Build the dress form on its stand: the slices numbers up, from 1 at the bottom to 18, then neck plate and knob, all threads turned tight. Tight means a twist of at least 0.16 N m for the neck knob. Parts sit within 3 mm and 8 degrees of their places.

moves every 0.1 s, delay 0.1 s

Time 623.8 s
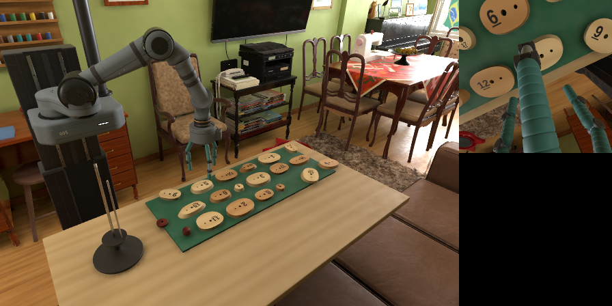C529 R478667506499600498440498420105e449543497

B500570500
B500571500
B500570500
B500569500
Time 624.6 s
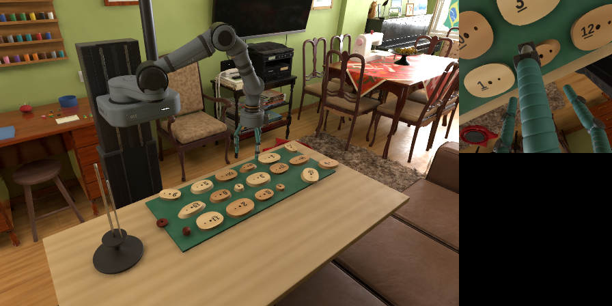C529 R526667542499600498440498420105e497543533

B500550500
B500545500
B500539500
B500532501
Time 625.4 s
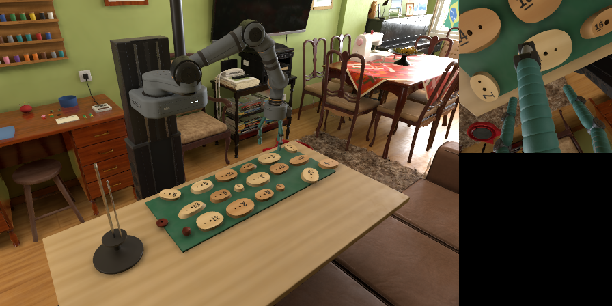C529 R549667559499600498440498420105e519543550

hold
hold
hold
hold
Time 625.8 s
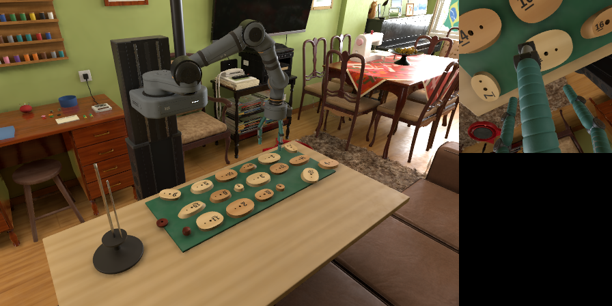C529 R549667559499600498440498420105e519543550

R500510496
R500520492500499500500
R500525490
R501524491500499500500
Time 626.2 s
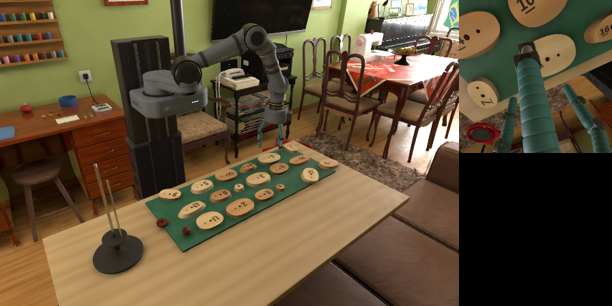C529 R549674556499600498440498420105e522548549

R500521494
R500516498500500500481
R500509500
R500504500
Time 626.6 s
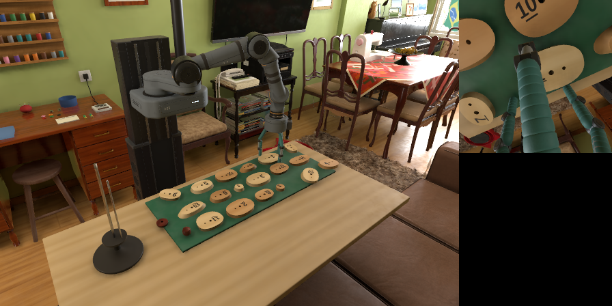C529 R549681555498600498441497420099e524554548

R500501500
R499502499500500500500
hold
hold
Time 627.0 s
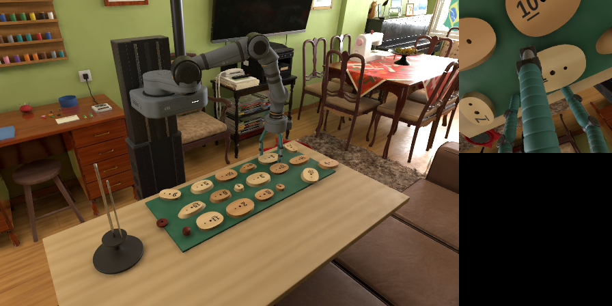C529 R549681555499600498441498420094e524554548

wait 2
R499501499
R499498499
R499488500
R499478500
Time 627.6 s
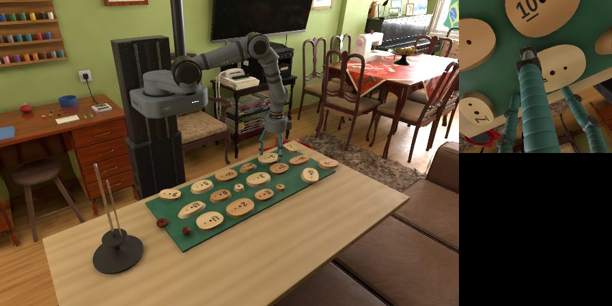C529 R549679555499600498441498419093e523552548

R499475500
R500479500
R500488500
hold
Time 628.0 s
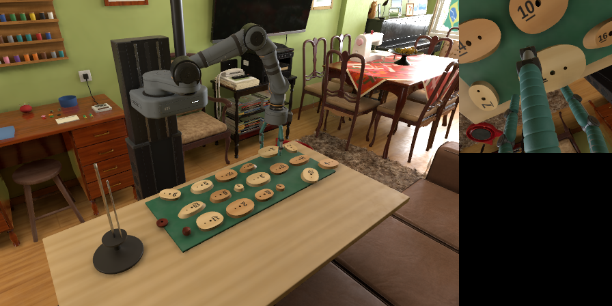C529 R549670555499600498441498419093e521545547

hold
hold
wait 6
R496496491500505500500
R490492480500510500500
